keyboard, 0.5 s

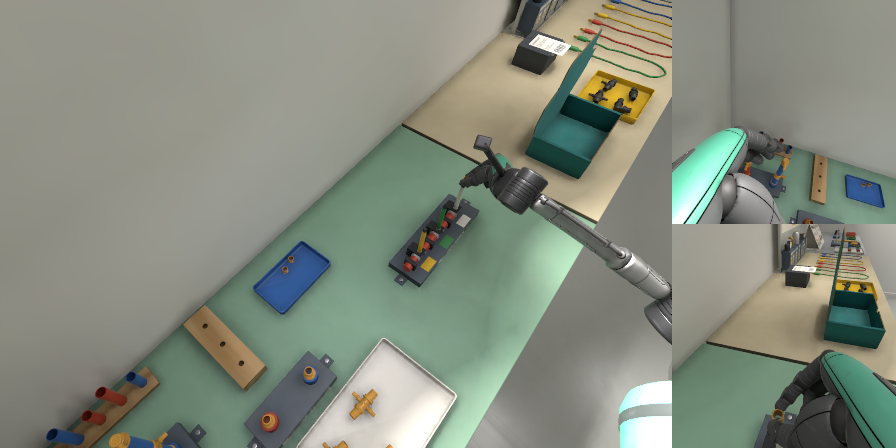R 269 669 579, -44 81 38, 67 1 74, 2, tips 15 34 124, 16 59 125, 7 45 65, -10 43 58, -22 41 53. L -218 334 -77, 32 68 66, 95 -22 -23, 96, tips 15 12 123, 21 -106 124, 4 -106 125, -13 -107 122, -28 -104 102. Base. Camera 832, -3 82 57, 100 4 0

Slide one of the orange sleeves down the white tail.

R> f10 w2 x2
